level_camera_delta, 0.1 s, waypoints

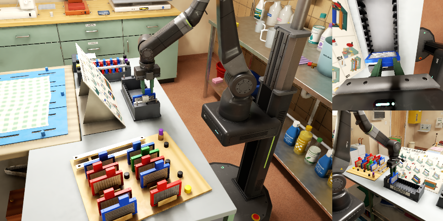R -70 664 1124, 0 100 0, 94 0 33, 29. Base. Camera 1630, 2 57 82, 100 -3 0

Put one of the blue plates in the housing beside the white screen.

R500512500500500500471 B500500499
